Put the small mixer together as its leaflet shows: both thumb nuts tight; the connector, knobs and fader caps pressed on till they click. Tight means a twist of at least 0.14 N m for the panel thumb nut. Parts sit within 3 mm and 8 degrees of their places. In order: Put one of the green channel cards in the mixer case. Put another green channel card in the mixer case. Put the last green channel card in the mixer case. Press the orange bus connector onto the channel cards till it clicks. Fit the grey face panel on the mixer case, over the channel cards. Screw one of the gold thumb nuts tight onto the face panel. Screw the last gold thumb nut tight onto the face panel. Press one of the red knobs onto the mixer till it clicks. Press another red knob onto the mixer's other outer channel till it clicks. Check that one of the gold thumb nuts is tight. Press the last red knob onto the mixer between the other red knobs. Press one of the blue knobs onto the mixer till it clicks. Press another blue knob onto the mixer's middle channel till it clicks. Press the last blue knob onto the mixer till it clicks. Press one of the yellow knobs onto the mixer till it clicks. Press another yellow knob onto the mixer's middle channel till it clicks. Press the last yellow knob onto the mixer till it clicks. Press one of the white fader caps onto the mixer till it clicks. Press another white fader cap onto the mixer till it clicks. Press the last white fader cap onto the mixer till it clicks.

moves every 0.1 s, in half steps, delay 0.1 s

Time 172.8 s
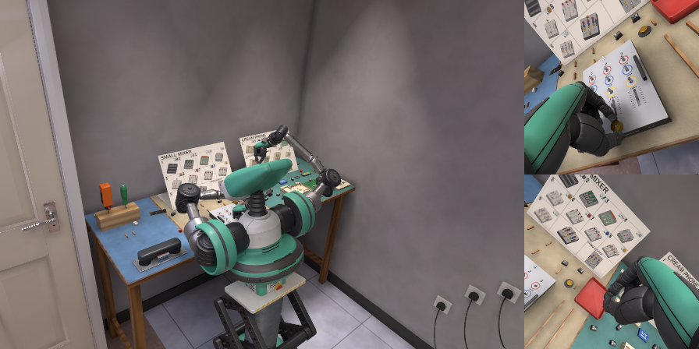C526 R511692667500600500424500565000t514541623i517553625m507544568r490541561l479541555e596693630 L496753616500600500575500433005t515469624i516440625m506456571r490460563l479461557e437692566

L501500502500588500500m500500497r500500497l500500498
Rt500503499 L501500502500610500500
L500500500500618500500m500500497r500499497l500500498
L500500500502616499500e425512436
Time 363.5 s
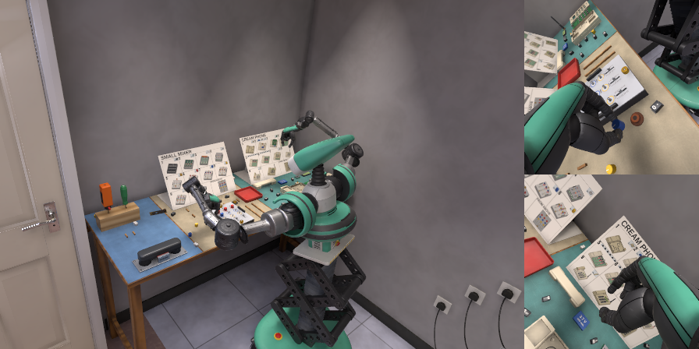C526 R552693734500600500412500547013t515528624i515567626m507544574r490540566l479539559e645689715 L461740611500600500422500437003t515466624i516440626m507456565r490459557l478459552e481706528

L561500608500522500500e468500587
L555504600502520499500e475502583
L547510584502516499500t502491498r499499499
L534518556502512499500
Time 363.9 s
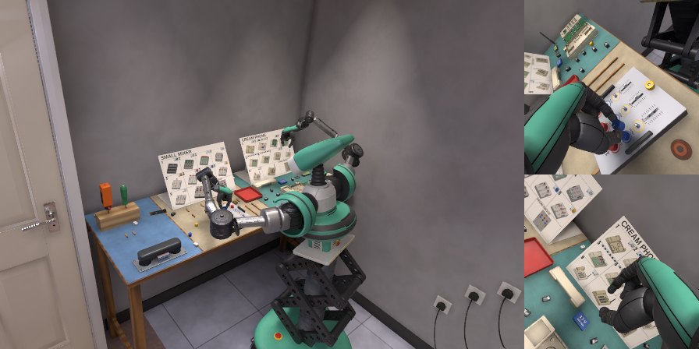C526 R552693734500600500412500547013t515528624i515567626m507544574r490540566l479539559e645689715 L473740632500600499413500450004t515466624i516440626m507455563r490458557l478458551e475707546

L517520530
L505518508501502502500
hold
L502502499
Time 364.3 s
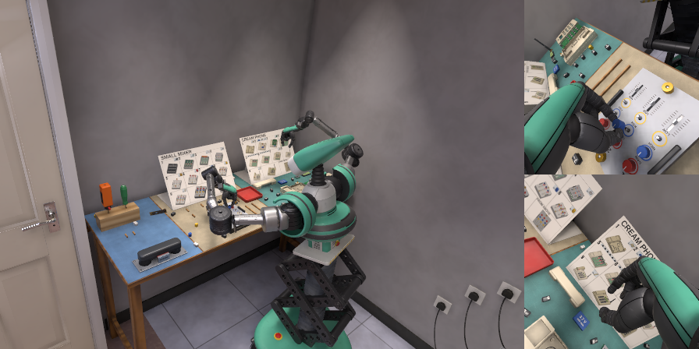C526 R552693734500600500412500547013t515528624i515567626m507544574r490540566l479539559e645690715 L477744640500600500411500455004t516466625i516439626m507455563r490457556l478458551e473709553

hold
L500500500
L499500498502502499500
L497506499500506500500
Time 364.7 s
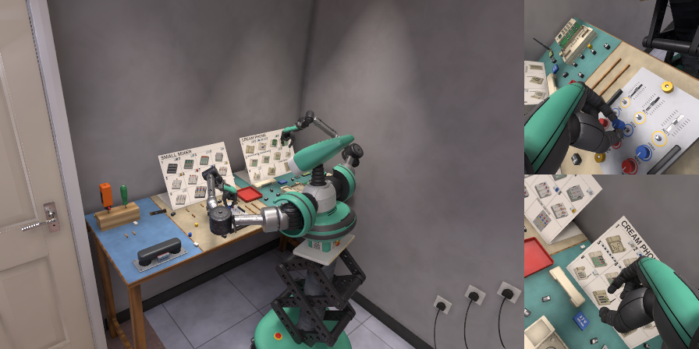C526 R552693734500600499412500547013t515528624i515567626m507544574r490540566l479539559e645690715 L477744640499600500411499455004t516466625i516439626m507455563r489457556l478458551e473709553

L498512501500512500500
L498516501500510500500
L500516500t500492497i501509497
L500510500
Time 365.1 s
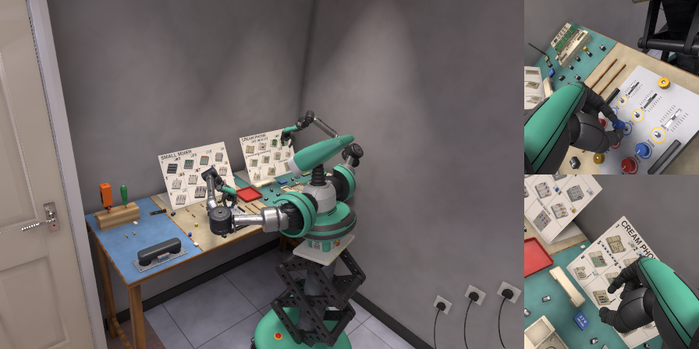C526 R552693734500600499412500547013t515528624i515567626m507544574r490540566l479539559e645690715 L477746640500600500408500460004t516466625i516439626m507455563r489457556l478458551e473710554

L501506502
L501504502
L502506503
L501506502
